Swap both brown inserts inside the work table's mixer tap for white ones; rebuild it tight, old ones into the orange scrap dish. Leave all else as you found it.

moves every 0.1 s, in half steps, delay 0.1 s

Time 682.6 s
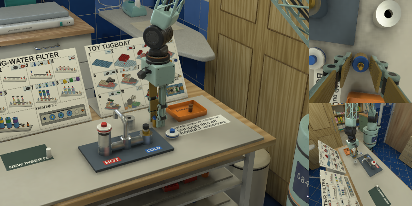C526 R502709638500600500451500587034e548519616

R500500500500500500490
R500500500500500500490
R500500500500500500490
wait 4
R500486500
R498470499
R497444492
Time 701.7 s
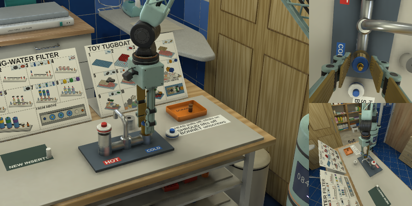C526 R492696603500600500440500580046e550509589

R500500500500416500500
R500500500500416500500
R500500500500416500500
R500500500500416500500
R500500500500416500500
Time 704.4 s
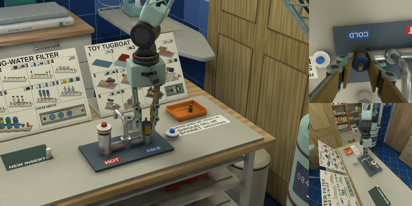C526 R492696603500600500401500486034e550509589

R498500499500586500500
R498500499500584500500
R498500499500584500500
R498500499500586500500
R498500499500586500500
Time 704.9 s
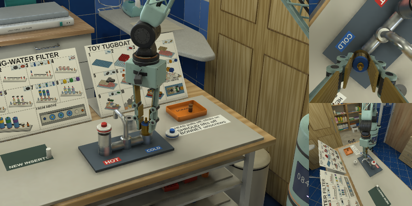C526 R492696603500600500418500558034e550509589

R498500499500586500500
R498500499500586500500
R498500499500586500500
R498500499500586500500
R498500499500586500500
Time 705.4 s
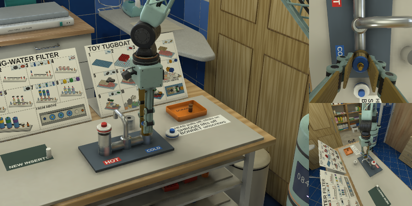C526 R492696603500600500473500596034e550509589

R498500499500586500500
R498500499500586500500
R498500499500586500500
R498500499500586500500
R498500499500586500500
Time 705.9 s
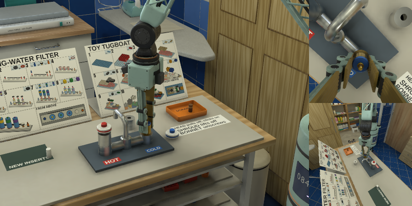C526 R492696603500600500547500589034e550509589

R498500499500586500500
R498500499500584500500
R498500499500586500500
R498500499500586500500
R498500499500586500500
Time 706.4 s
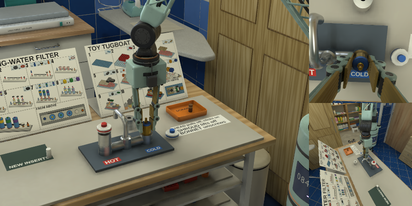C526 R492696603500600500597500525034e550509589

R498500499500586500500
R498500499500586500500
R498500499500586500500
R498500499500586500500
R498500499500586500500
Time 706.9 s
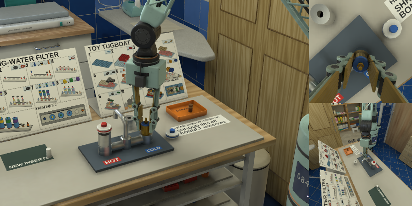C526 R492696603500600500588500452034e549509589

R498500499500584500500
R498500499500584500500
R498500499500586500500
R498500499500586500500
R498500499499580502500
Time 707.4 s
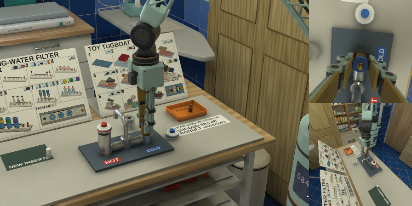C526 R492696603500600500531500405034e549510589

R498500499499552502500
hold
R498500499500504500500
hold
hold
R498500499500500500512
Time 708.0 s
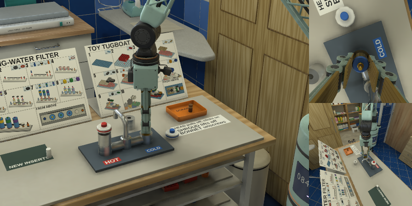C526 R492696603500600500501500400034e549509589

hold
hold
hold
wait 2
R500500500500496500500
R500500500500468500500
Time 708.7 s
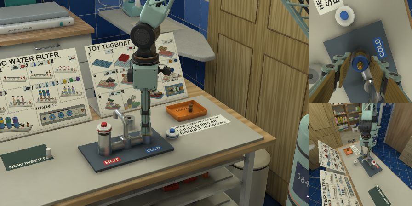C526 R492696603500600500501500400046e549509589

R500500500500436500500
R500500500500418500500
R500500500500414500500
R500500500500416500500
R500500500500416500500
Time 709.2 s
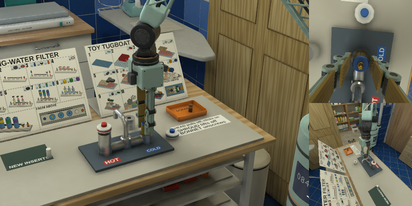C526 R492696603500600500558500418046e549509589

R500500500500416500500
R500500500500416500500
R500500500500416500500
R502500501500416500500
R502500501500416500500
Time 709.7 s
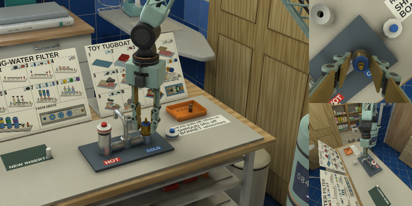C526 R492696603500600500598500480046e549509589

R500500500500416500500
R498500499500416500500
R500500500500416500500
R500500500500416500500
R500500500500414500500
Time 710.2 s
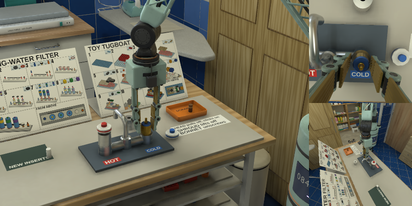C526 R492696603500600500585500552046e549509589

R500500500500414500500
R500500500500416500500
R500500500500416500500
R500500500500416500500
R500500500500416500500
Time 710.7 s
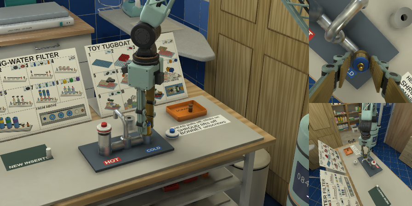C526 R492696603500600500533500594046e549509589

R500500500500416500500
R500500500502416501500
R500500500502416501500
R500500500500416500500
R500500500500416500500
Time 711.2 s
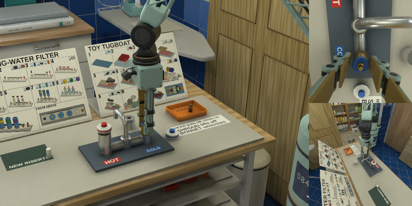C526 R492696603500600500452500588046e549509589

R500500500500416500500
R500500500500416500500
R499500502500416500500
R500500500500416500500
R500500500500416500500
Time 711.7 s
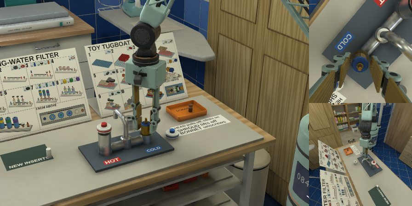C526 R492696603500600500405500531046e549509589

R500500500500416500500
R500500500500416500500
R500500500500416500500
R500500500500416500500
R500500500500422500500
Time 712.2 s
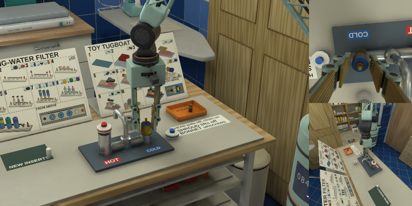C526 R492696603500600500409500458046e549510589

R500500500500450500500
R500500500500480500500
hold
R500500500500502500460
R500500500500502500460
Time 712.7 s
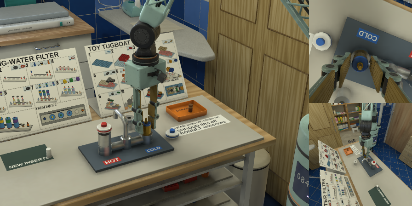C526 R492696603500600500426500432046e549509589

R500500500500500500460
R500500500500500500462
R498500499
hold
hold
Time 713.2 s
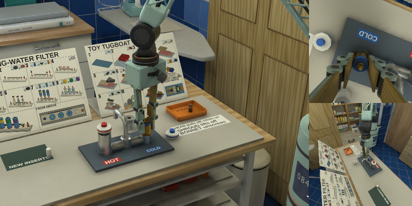C526 R492696603500600500426500433033e549510589

hold
R498500499500534500500
R498500499500568500500
R498500499500584500500
R498500499500586500500
R498500499500586500500
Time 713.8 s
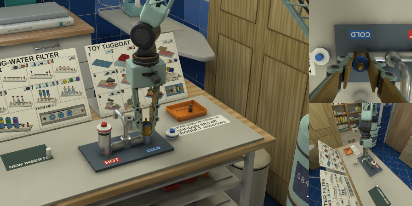C526 R492696603500600500402500479033e549510589

R498500499500586500500
R498500499500584500500
R498500499500586500500
R498500499500586500500
R498500499500586500500
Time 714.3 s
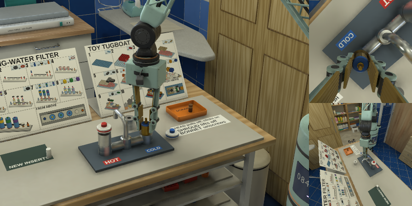C526 R492697603500600500411500545033e549509589

R498500499500584500500
R498500499500586500500
R498500499500586500500
R498500499500586500500
R498500499500586500500
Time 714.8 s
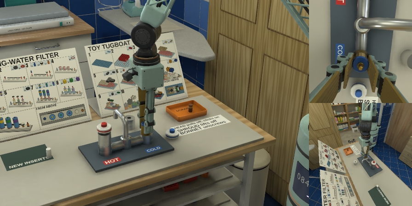C526 R492697603500600500473500596033e549509589

R498500499500586500500
R498500499500586500500
R498500499500584500500
R498500499500584500500
R497500501500586500500
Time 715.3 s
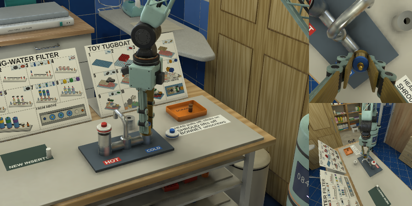C526 R492697603500600500546500589033e549509589

R497500501500586500500
R497500501500586500500
R498500499500586500500
R497500501500586500500
R497500501500586500500
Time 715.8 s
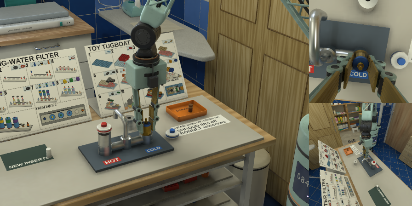C526 R492697603500600500592500540033e549510589

R497500501500586500500
R497500501500586500500
R497500501500578500500
R497500501500568500500
R497500501500562500500
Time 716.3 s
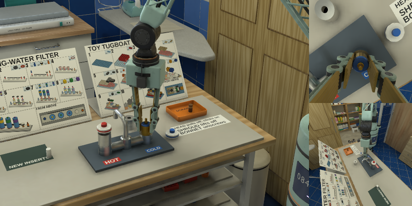C526 R492697603500600500594500466033e549510589

R497500501500560500500
R498500499500560500500
R500500500500564500500
R499500502499562502500
R499500502500560500500
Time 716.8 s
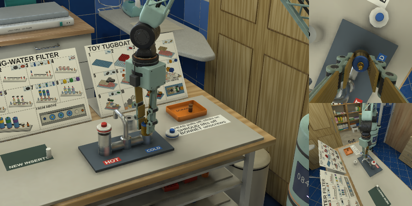C526 R492697603500600500565500424034e549510589

R500500500500542500500
R498500499500520500500
hold
hold
R498502499500504500516
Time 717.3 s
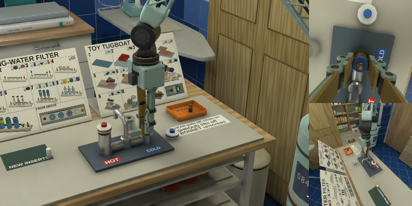C526 R492697603500600500551500414033e549510589

hold
hold
hold
R500500500
hold
hold
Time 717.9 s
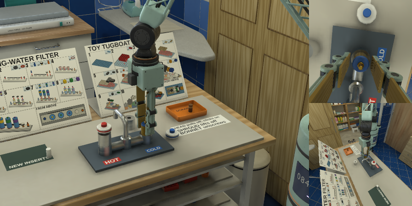C526 R492697603500600500549500413049e549510589

hold
R500486500
R500470500
R500444500
R499430502500500500512
R492428514
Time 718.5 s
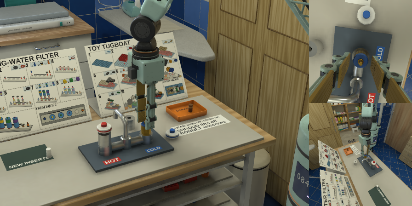C526 R492687603500600500549500413050e556504587

R484442530
R466468558
R455488579
R448510593
R448526593
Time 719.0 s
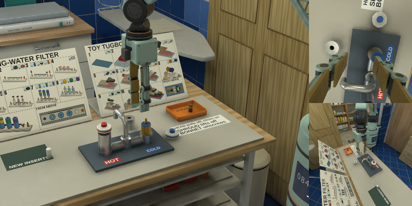C526 R484679618501600499549499413061e557505595

R451546584
R461562571
R475568546
R485564526
R494550510
